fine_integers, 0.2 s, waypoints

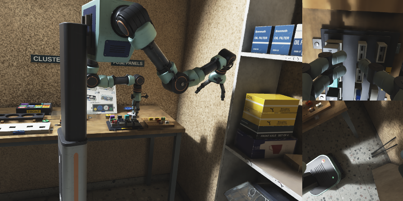R 609 -131 317, 9 42 -90, 85 -50 -15, 126, tips 0 -75 146, 12 74 147, -12 74 147. L 370 316 91, 0 3 -100, -17 -98 -3, 16, tips 0 17 145, 12 -16 146, -12 -16 147. Base. Camera -286 -1057 561, 48 85 -24, 88 -47 7
60934,-13109,31652,-24280,-13417,-4164,12610,0,-7488,14559,1152,7363,14674,-1151,7363,14674,37004,31611,9148,-31017,2692,26,1580,0,1673,14521,1152,-1615,14609,-1151,-1620,14669,0,0,0

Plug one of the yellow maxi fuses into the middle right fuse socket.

60737,-13105,31714,-24270,-13420,-4186,12610,0,-7487,14560,1152,7360,14675,-1151,7360,14675,46934,31386,8791,-30831,2722,-56,1737,0,1724,14536,1152,-1637,14605,-1151,-1640,14688,-32,-13,0
